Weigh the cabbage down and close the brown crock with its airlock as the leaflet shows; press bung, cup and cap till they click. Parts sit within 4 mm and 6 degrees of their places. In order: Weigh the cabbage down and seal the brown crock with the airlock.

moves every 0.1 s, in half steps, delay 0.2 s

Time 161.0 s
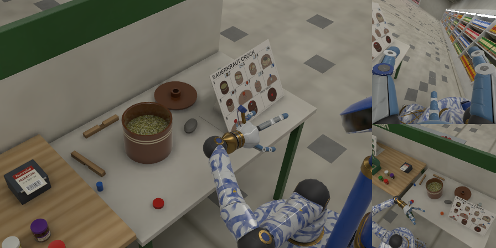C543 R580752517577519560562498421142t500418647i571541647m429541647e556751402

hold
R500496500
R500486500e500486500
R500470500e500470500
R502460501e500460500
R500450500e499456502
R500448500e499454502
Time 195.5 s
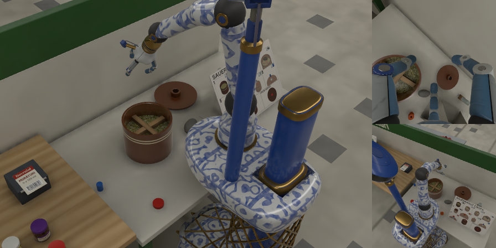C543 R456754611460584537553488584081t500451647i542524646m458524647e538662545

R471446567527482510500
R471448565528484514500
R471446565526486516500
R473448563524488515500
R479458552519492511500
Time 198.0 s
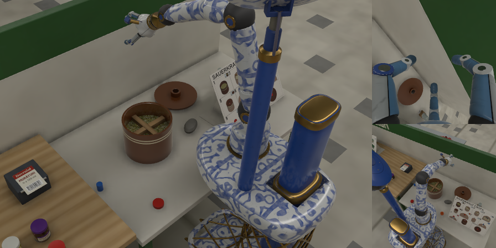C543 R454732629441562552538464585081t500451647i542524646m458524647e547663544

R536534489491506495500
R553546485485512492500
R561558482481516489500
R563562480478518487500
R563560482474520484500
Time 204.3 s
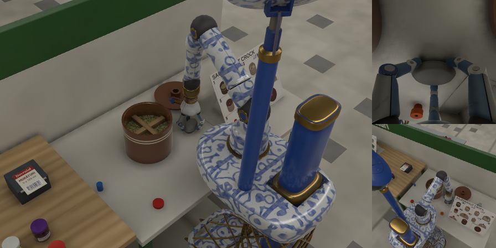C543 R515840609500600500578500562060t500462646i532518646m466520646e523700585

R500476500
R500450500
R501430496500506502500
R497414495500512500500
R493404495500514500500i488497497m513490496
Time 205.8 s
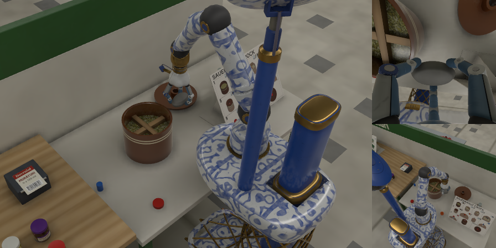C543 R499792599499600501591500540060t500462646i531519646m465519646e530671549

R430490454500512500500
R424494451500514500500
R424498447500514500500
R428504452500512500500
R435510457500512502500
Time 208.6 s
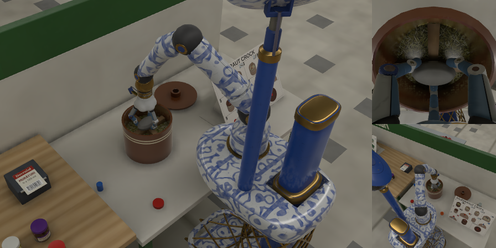C543 R468809580499600501597500526060t500462646i531519646m465520647e509685543

Rt500499500i501500500m499500500
R500500500t500499500i501501500m499501500
Rt500498500i501501500m499501500
Rt500498500i502502500m498501500
Rt500495500i505503500m496502500
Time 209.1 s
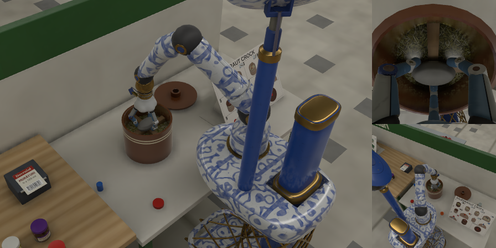C543 R468810580499600501597500525064t500461646i533519646m464521647e508685543

Ri505503500
Rm499501500
hold
R500496500
R500482500
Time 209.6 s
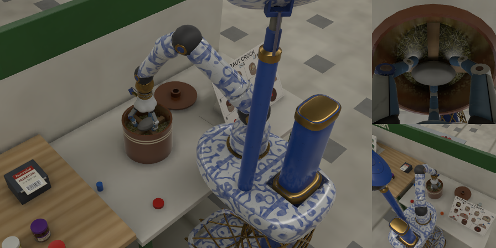C543 R468810580499600501597500525073t500456646i538523646m461523647e508685543

R500466500
R502454500
R502450500
R500456500
R500468500
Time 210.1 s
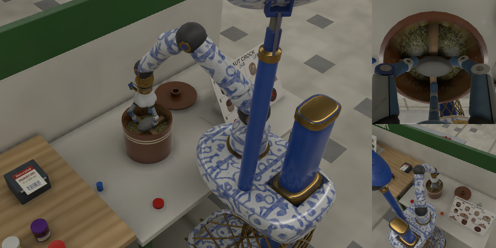C543 R469800580499600501597501525073t500456646i538523646m461523647e513680541

R500484500
hold
R500500500
hold
hold
hold
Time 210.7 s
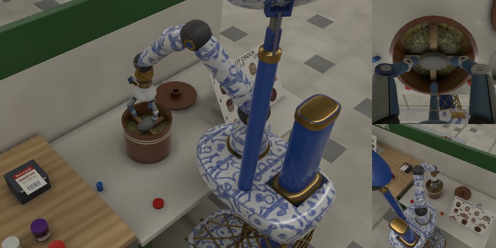C543 R468796580499600501597500525073t500456646i538523646m461523647e515679539

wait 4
R505484509500500502500t500501500i499499500m501499500
R509468521503500506500t500504500i494496500m506496499
R515466540507500511500t500502500i499499500m502499500
R520474557510500514500t500503500i497498500m504498500
R526486572514500518500t500500501i501500500m499501500
R531492583519500523500
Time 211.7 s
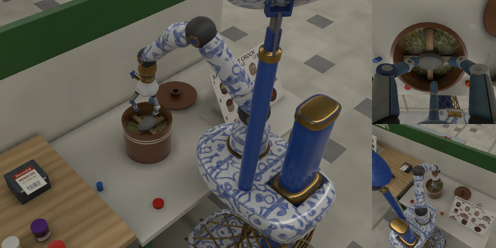C543 R471790587493600505597505525067t500458646i536521646m464521646e521674541

R534498591523500521500t500499500m499501500
R534502593526502520500
R532506593522502515500
R534508593521500511500
R532512593516502504500
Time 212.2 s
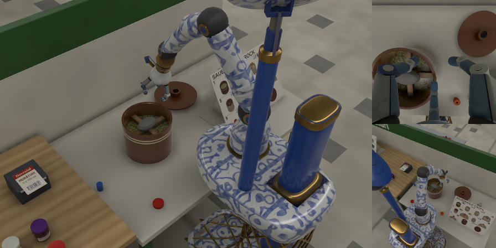C543 R479789611476594523595518527068t500458647i536520646m464521646e530672552

R532514593508502497500
R530518593501502492500
R528522593495502489500
R527526586490500485500
R523530580486500484500
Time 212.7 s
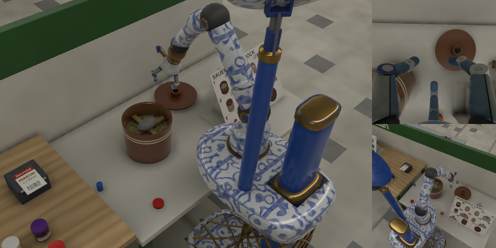C543 R488793637477592531595515527068t500458647i536520646m464521646e528680567

R522536574482500485500
R519542565480500485500
R516548557482500485500
R512554546482500487500
R511558536483500490500
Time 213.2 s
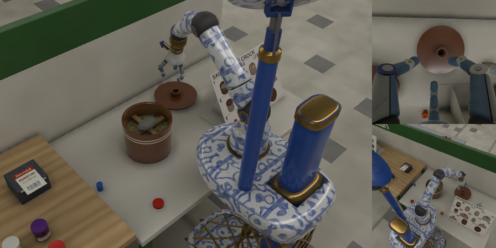C543 R495804657492599514597504526068t500458647i536520646m464521646e522700584

R509558525487500492500
R502550514490500497500
R501540506494500499500
R500522502
R500506500
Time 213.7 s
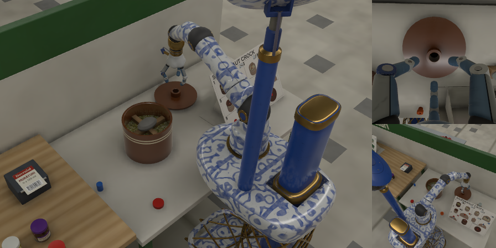C543 R498819664500600500597500525068t500458647i536520646m464521646e521720595

hold
hold
R500500500
hold
hold
hold
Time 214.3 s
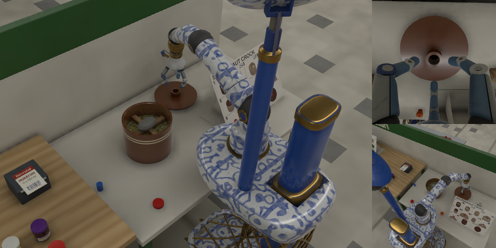C543 R498821664500600500597500525068t500458647i536520646m464521646e521721595

R502522498500502498500
R505546497
R502556498502500500500
R502554500
R502546498
R500534500
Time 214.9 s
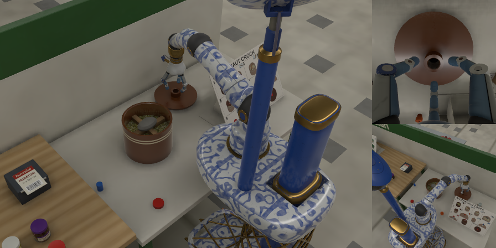C543 R498830664500600500597500525068t500458647i536520646m464521646e521728597

R500518500
hold
R500500500
Rt500503500i498499500m502499500
Rt500505500i496498500m504497500
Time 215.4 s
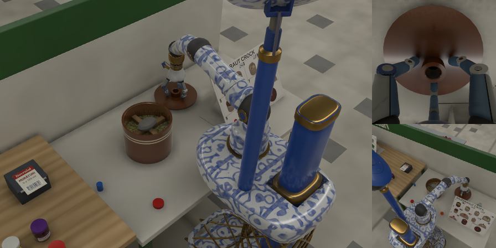C543 R498837663500600501597500525068t500458647i536520646m464521646e520731597

Rt500505500
Rt500505500i496498500m504497500
Rt500505500i496498500m504498500
Rt500505500i496498500m504498500
Rt500505500i496498500m504498500
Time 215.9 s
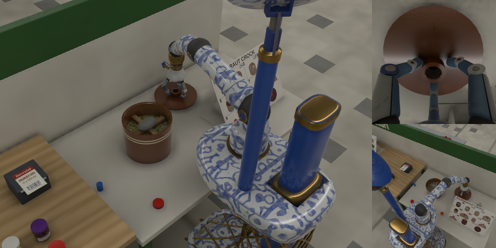C543 R498837664500600501597500525056t500465647i531518646m469518646e520731597

Rt500502500i496498500m504498500
Rt500499500i496498500m504498500
Ri496498500m504498500
Ri501500500m504498500
Rt500502500i499499500m501499500
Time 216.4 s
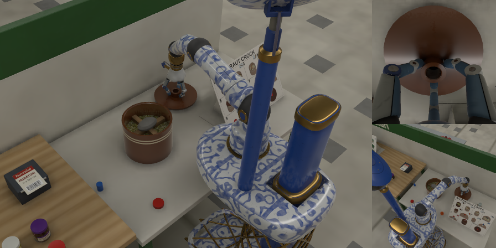C543 R498837664500600501597500525047t500466647i527515647m474515647e520731597

Rt500517495i481489492m518490492
Rt500531486i465480478m534480478
Rt500538478i456475465m543475465
Rt500537479i457476466
Rm541475466
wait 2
R500472500
R500446498
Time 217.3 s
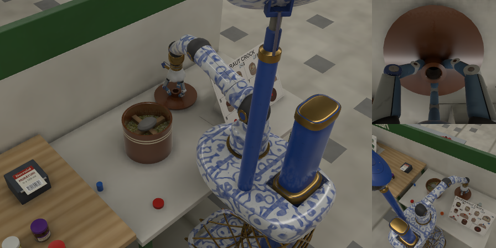C543 R498837663500600501597500525041t500470646i525514646m477515646e520731597

R499420496
R497402492
R496396485
R493400479
R490408470
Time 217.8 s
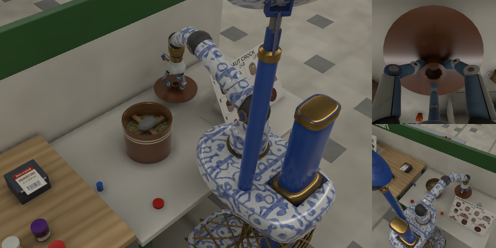C543 R498820662500600501597500525041t500470646i525515646m476514646e521715593

R489416462
R486426454
R483434447
R480442439
R479450433
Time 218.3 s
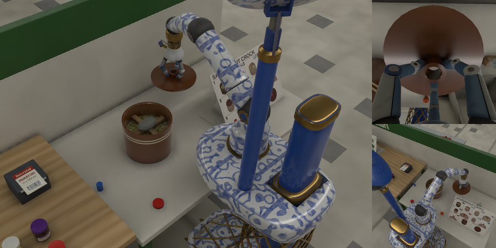C543 R495798652500600501597500525041t500470646i525515646m476514646e520698581

R478456426
R477464420
R473472416
R472480411
R470486407
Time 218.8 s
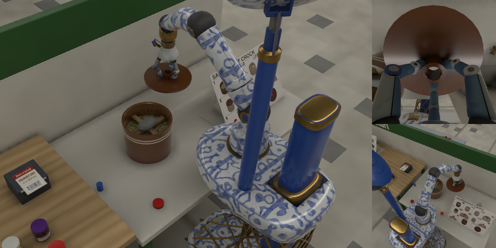C543 R488788633500600501597500525041t500470646i525515646m476514646e520685566

R469488401
R469490399
R469494399
R469496401
R469498403
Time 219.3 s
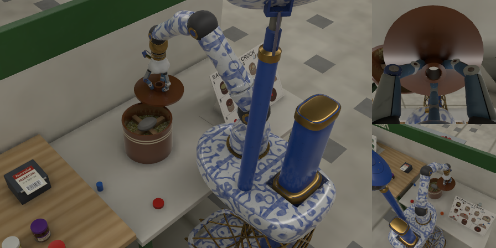C543 R479786606500600501597500525041t500470646i524515646m476514646e521677550

R470502407
R475508418
R482514439
R489514462
R496508483
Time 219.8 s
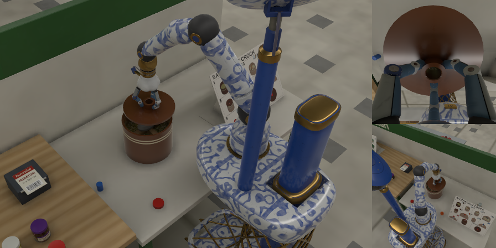C543 R471788581500600501597500525041t500470646i524515646m476514646e520675539

R499500496500500500500
R500494500
hold
Rt500535480m542477466
R502494500
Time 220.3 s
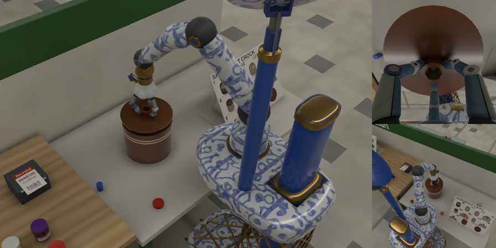C543 R470791578500600501597500525041t500470646i524515646m476514646e519675538

hold
hold
R502508502
R502520502498500500500
R502522502
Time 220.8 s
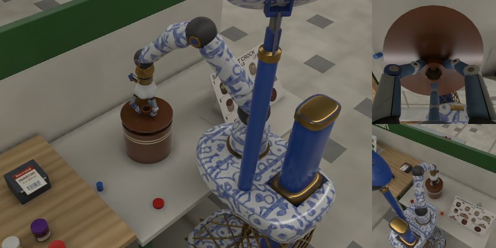C543 R470792578500600501597500525041t500470645i525515646m477515646e518676539

R502516500
R502508500
R500498500
hold
hold
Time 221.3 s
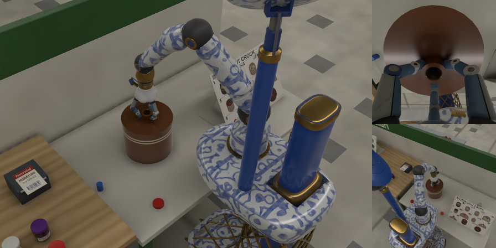C543 R470796579500600500597500525041t500471645i525515646m477515646e516678540

hold
R500504500t500519492i475486487m525486487
Rt500501500i499500500m501500500
Rt500499500i501500500m499500500
Rt500499500i501500500m499500500
Rt500498500i501500500m499500500
Rt500498500i501501500m499501500
Rt500494500i506503500m494503500
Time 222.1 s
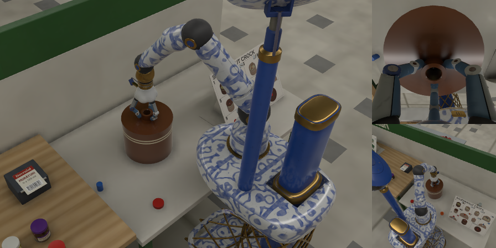C543 R470797579500600500597500525047t500468646i527516646m474516646e516678540

Ri507504500m492504500
Rt500497501i508504501m492504501
Ri506503501m493503501
R502486500t500501500i499499500m501499500
R500464500t500508498i488493497m512492497
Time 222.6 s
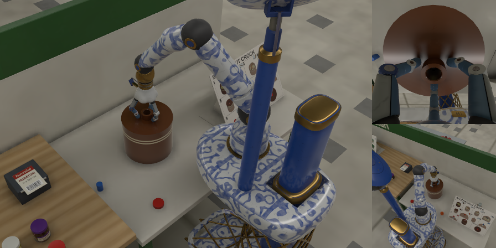C543 R470797579500600500597500525061t500462647i533519646m467520646e516678540

R502450502504498503500t500516495i477486492m524486492
R503450506511494508500t500521493i473484488m528484488
R502454512518490513500t500494502i508505503m492505503
R504458519522488515500
R505460525524488515500
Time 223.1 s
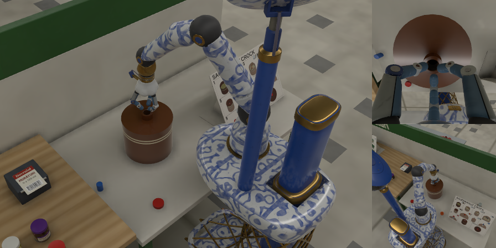C543 R470785580494600508596503529017t500479642i512507639m488507640e525672536

R506460533526488518500
R505458537530488518500
R506458543532488516500
R505456549533486513500
R504452557533486507500
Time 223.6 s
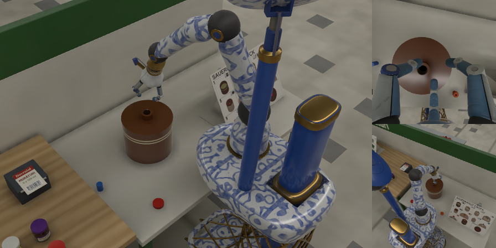C543 R471773590476592532590509542055t500464646i531518646m470518647e537665532

R505446567531484498500
R506442577527480492500
R506440586522478485500
R506438590517478480500
R506440588516476484500
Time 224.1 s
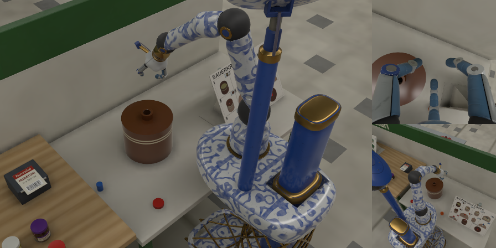C543 R473758610472582549581493558055t500464646i531518646m469518647e542663533

R507444584519476493500
R509446582522476499500
R509446580526476504500
R508450576527476508500
R506452572527478508500
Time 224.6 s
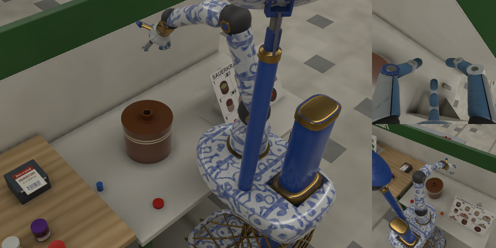C543 R475742634466575557565475572055t500464646i531518646m469518647e545663540

R508460562524482505500
R506470545518486504500
R502480527510490503500
R501492510
hold
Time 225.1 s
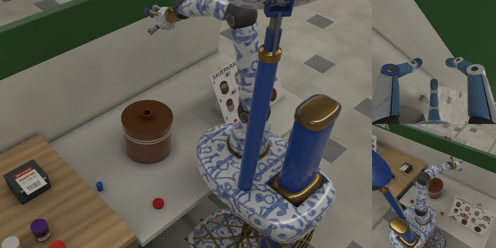C543 R476732648453562563555464576055t500464646i531518646m469518647e549664546

hold
R500500500502500500500
hold
hold
B496500504
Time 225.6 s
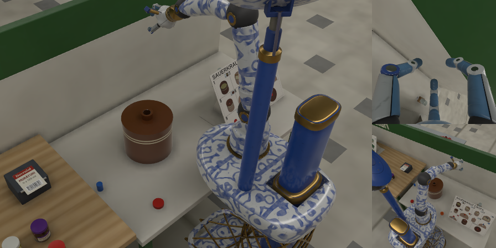C543 R476732649453561563555464576055t500464646i531518646m469518647e550664547

B484501516
B470503531
B458504544
B450503553
B448503555
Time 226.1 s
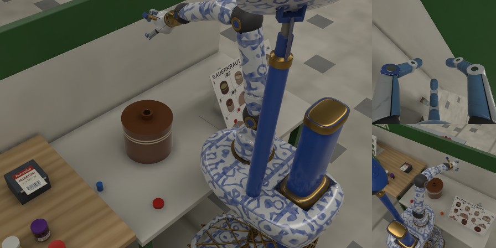C543 R472732630447561559548464580055t500464646i531518646m469518647e555664535

B452503550
B461503541
B474502527
B489501511
hold
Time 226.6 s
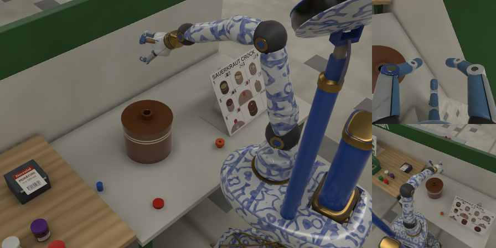C543 R471731592438561549534464587055t500464646i531518646m469518647e567664514

hold
R501498498
hold
hold
hold
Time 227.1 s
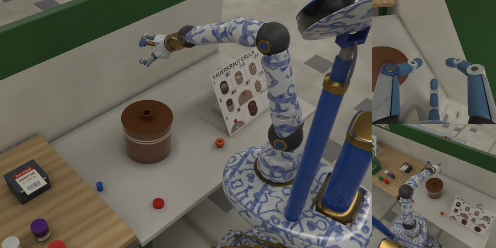C543 R471732593438561549533464587055t500464646i531518646m469518647e568663513

hold
R517516505498498495500
R536534513496494490500
R554548520493490486500
R566558523492488482500
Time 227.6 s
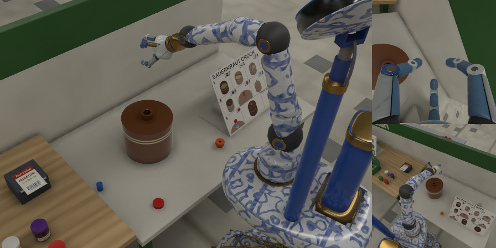C543 R475736594440564547530464588055t500464646i531518646m469518647e569663515

R571564521491488479500
R572568519491488479500
R573568517491488479500
R574570514490488478500
R575570507490488478500
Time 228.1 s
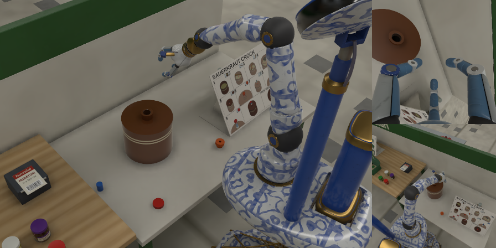C543 R496756599449579534512467594055t500464646i531518646m469518647e573665523

R575570503491488479500
R573570496493490480500
R568570492496490483500
R567570485502490486500
R569570481505490487500
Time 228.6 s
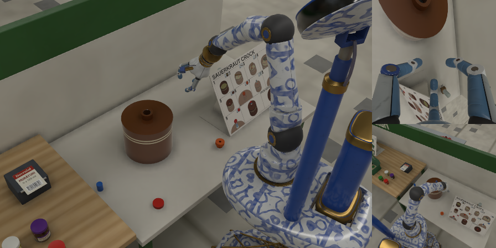C543 R517776598461589524496472596055t500464646i531518646m469518647e575667531

R569572475504490486500
R566574471501490483500
R563574468496490479500
R560574464491490475500
R555574467486490472500
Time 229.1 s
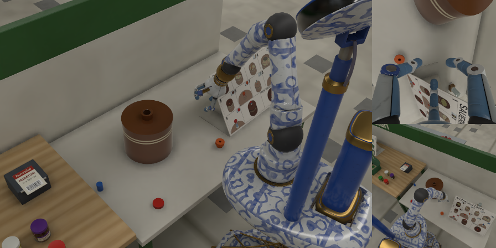C543 R534795591471593522484473595055t500464646i531518646m469518647e577670537

R550574469482490471500
R541570474481492473500
R533564477482492475500
R523554486484494480500
R512542492491496485500
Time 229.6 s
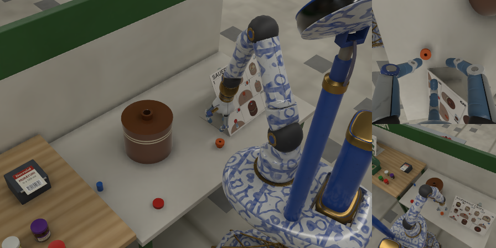C543 R547815582493600505470494595055t500464646i531518646m469518647e564679546

R505522498497498492500
hold
hold
hold
R498500499
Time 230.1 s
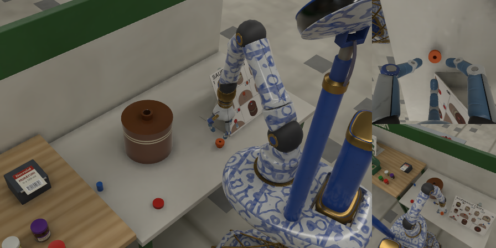C543 R549820581500600500468500595055t500464646i531518646m469518647e559683549

hold
hold
R499522502
R498546504500498500500
R498554504
R499552502
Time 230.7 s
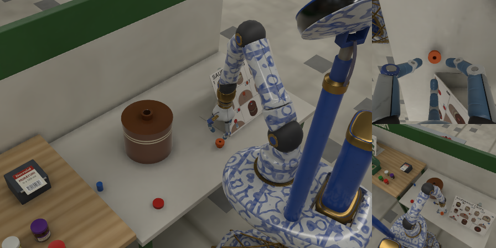C543 R549824581500600500468500595055t500464646i531518646m469518647e557687553

R500546500
R500536500
R500518500
hold
hold
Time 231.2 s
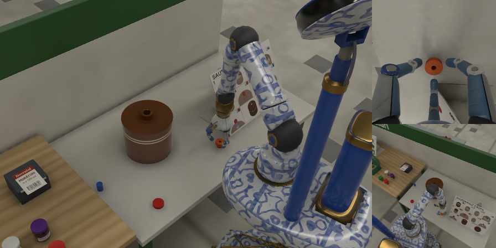C543 R548836582500600500467500595055t500464646i531518646m469518647e555695560

Rt500502500i498498500m503498500
Rt500505500i496497500m504497500
Rm504497500
Rt500505500i496498500m505497500
Rt500505500i496498500m505498500
Rt500505500i496498500m505498500
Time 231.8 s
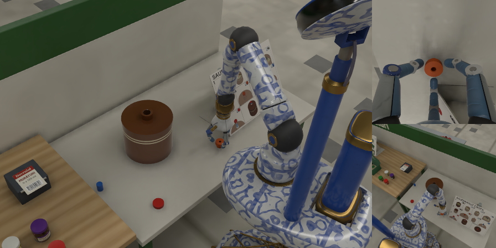C543 R548836582500600500467500595046t500469646i527516646m473515647e555695560

Rt500504500i496498500m505497500
Rt500505500i496498500m504497500
Rt500499500i501500500m505497500
Rt500514494i483490492m517490491
Rt500528485i467481478m533481477
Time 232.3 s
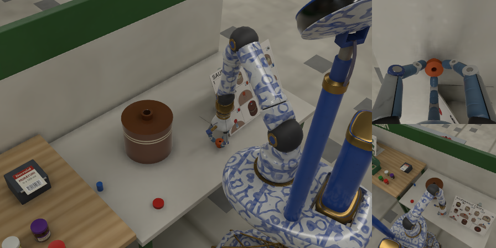C543 R548836582500600500467500595036t500474647i523514647m479512647e555695560

Rt500531483i463479474m534480473
Rt500526486i468482479m530483479
Rt500525487
hold
Rm529482479
